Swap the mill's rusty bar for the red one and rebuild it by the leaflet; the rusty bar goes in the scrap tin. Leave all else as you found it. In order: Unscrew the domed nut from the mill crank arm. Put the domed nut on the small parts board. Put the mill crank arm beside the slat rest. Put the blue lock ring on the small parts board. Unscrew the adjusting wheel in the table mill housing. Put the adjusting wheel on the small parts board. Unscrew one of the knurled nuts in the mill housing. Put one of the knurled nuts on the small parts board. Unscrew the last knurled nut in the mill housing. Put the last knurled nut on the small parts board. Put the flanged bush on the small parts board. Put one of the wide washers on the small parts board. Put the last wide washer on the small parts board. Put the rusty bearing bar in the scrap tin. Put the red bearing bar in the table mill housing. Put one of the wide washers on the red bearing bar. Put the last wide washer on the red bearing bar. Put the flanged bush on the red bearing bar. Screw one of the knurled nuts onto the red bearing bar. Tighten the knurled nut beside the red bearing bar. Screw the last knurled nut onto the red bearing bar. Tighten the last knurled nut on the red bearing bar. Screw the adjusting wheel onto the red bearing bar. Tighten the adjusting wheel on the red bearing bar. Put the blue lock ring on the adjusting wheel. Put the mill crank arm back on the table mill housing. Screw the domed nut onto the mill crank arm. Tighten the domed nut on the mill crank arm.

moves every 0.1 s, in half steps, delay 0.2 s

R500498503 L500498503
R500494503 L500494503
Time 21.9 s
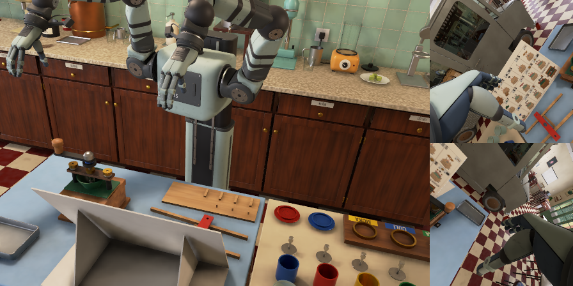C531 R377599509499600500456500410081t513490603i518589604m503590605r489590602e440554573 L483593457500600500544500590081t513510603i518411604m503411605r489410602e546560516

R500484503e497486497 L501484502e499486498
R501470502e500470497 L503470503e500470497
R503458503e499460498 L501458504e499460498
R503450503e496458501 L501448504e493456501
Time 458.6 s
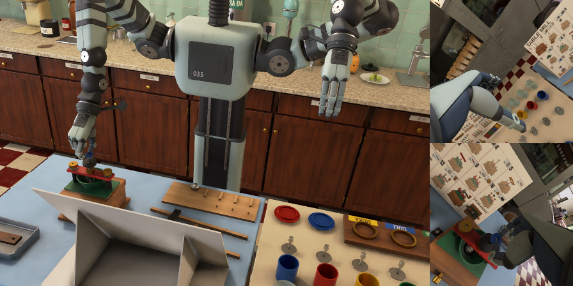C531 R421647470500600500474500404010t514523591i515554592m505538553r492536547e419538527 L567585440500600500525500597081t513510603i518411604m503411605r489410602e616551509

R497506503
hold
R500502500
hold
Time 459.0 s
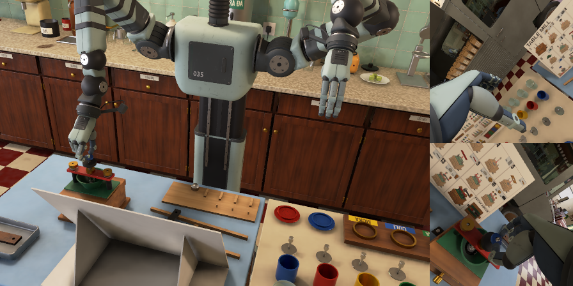C531 R421648470500600500474500404010t514523591i515554592m505538553r492536547e418538527 L567585440500600500525500597081t513510603i518411604m503411605r489410602e616551509

R503500503
R501502504
hold
R498502504
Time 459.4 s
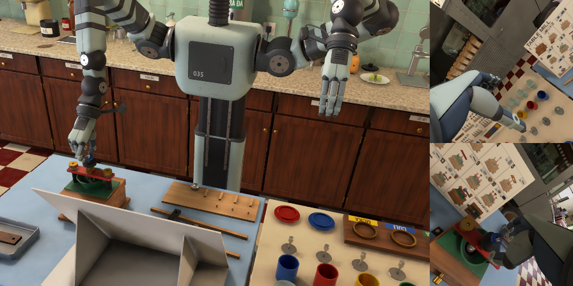C531 R421649470500600500474500404010t514523591i515554592m505538553r492536547e418539526 L567585440500600500525500597081t513510603i518411604m503411605r489410602e616551509

R500504503
hold
R498500501
hold
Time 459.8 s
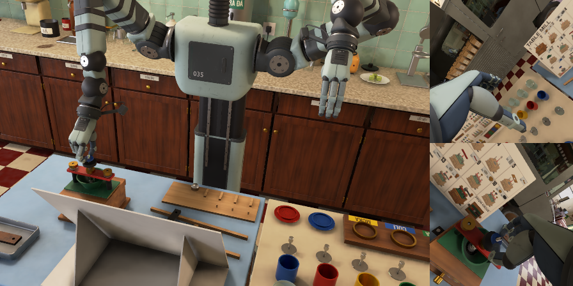C531 R421649470500600500474500404010t514523591i515554592m505538553r492536547e418539526 L567585440500600500525500597081t513510603i518411604m503411605r489410602e616551509

hold
R500504503
R500508503
R500508503
R498506501
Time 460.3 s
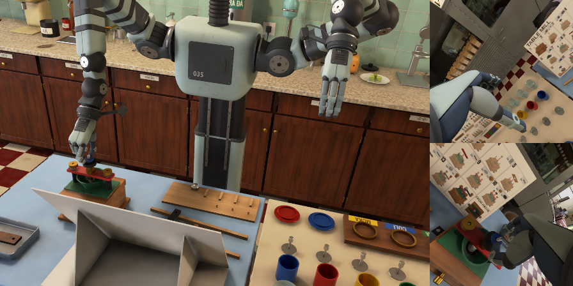C531 R421650470500600500474500404010t514523591i515554592m505538553r492536547e418540525 L567585440500600500525500597081t513510603i518411604m503411605r489410602e616551509

R498504501
hold
hold
hold
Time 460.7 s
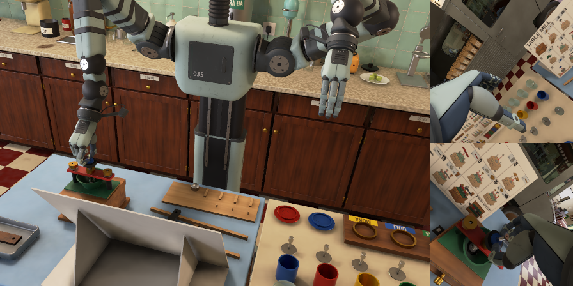C531 R421651470500600500474500404010t514523591i515554592m505538553r492536547e417541525 L567585440500600500525500597081t513510603i518411604m503411605r489410602e616551509

Rt500503499i500496499
Rt500501500i500500501
Rt500499500i500501500
hold
Rt500498500i500502500
Rt500498500i500502500
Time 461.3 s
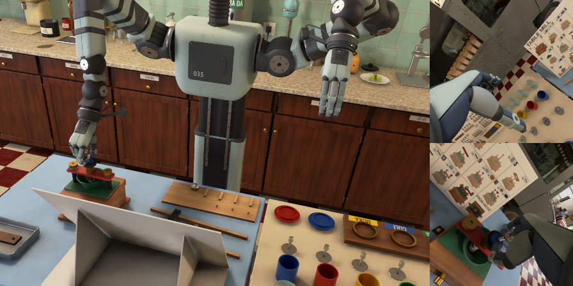C531 R421651470500600500474500404011t514522591i515554592m505538553r492536547e417541525 L567585440500600500525500597081t513510603i518411604m503411605r489410602e616551509

Rt499495500i499504500
Rt499497500i499504500m500499502r500499502
Rt500499500m500500505r500499504
Rm500500505r500498505
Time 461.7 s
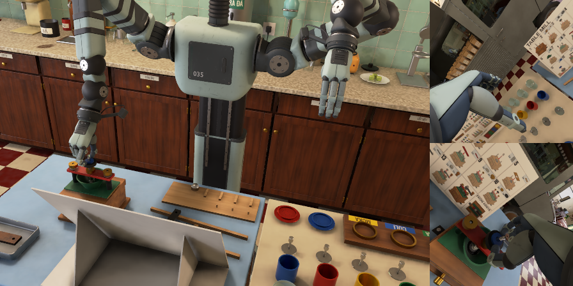C531 R421652470500600500474500404016t514519591i514557592m505538553r492536547e417541524 L567585440500600500525500597081t513510603i518411604m503411605r489410602e616551509

R500490503m500500505r500498505
R500474503m500500505r500499505e497486521
R500458503m500499504r500500504e501476531
R500450503499500498500e511470533
